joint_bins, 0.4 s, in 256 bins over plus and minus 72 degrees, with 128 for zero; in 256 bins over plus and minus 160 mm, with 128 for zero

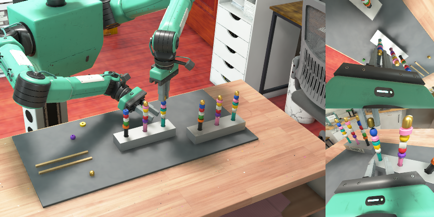R joints 95 20 -112 121 10 -82 -71, 596 24 77, 92 23 -31, 24 -97 -1, 27. L joints 119 15 -113 81 -61 81 70, 634 34 169, 2 1 -100, 20 -98 0, 15. Torso joints 675. Camera 1613 -985 1035, -58 60 -54, 70 71 4

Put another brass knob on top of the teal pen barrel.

128 128 128 128 128 128 128 62 121 131 138 129 120 133 47 28 130
